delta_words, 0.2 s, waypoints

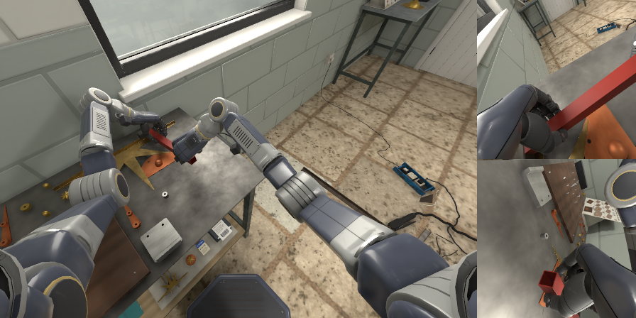R -182 543 412, -37 87 34, -68 0 -73, 13, tips 15 21 124, 17 56 125, 6 44 72, -10 40 64, -21 39 58. L -312 567 532, 12 99 -11, -68 0 -73, 19, tips 16 -29 124, 20 -64 125, 4 -63 126, -12 -63 121, -28 -61 109. Base. Head 0 53. Camera 622, 0 80 60, 100 0 0

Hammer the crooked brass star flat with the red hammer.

R right 0 tipaway 0 close 13t503535488i506468483m500500497r500500496l501501497 L up 20 away 1 tipaway 0 close 15t501468487i500517494m501510496r500504499l501502499 B500500500
